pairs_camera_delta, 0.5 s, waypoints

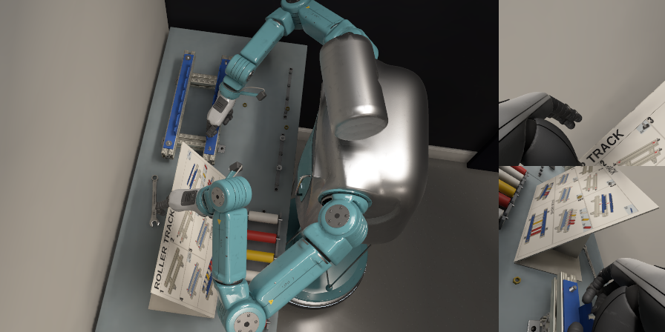R -92 -116 1664, -5 41 91, -66 67 -34, 17, tips 17 24 107, 17 69 108, 6 44 74. L -149 110 1290, -4 42 91, 99 14 -2, 96, tips 15 12 123, 21 -106 124, 4 -106 125. Base. Camera 2365, 4 -42 -91

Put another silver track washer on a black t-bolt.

R: position x=+146 y=+0 z=+69 rotation rx=+1.4 ry=-14.0 rz=-31.0 grip=+1 thumb thumb_x=+0 thumb_y=-1 thumb_z=+0 index index_x=+0 index_y=+0 index_z=+0 middle middle_x=+0 middle_y=+0 middle_z=+0 | L: position x=+0 y=+0 z=+0 rotation rx=-0.1 ry=+0.0 rz=+0.0 | base forward=+0 left=+0 turn_left=+0.0
